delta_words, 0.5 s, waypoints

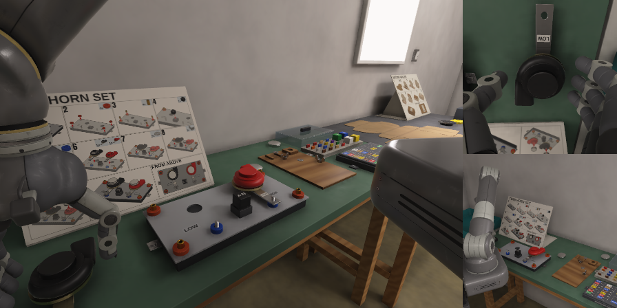R -247 270 265, 0 100 -1, -85 0 -52, 98, tips 0 -61 176, 30 59 178, 0 60 179, -30 59 178. Camera 327, 0 36 93, 100 0 0

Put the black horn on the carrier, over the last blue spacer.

R down 11 tipaway 0 open 1t500500500i500501500m500500500r500500500
